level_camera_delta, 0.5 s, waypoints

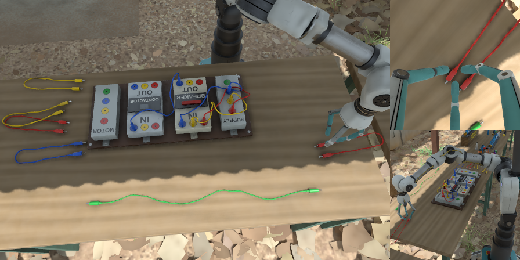R 447 830 372, 0 100 0, 29 0 -96, 25, tips 0 -19 200, 16 10 200, -17 10 200. Base. Camera 876, -2 90 44, 100 2 0

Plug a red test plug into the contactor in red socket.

R492540491500500500500t500500499i500500500m500500500 B500500500
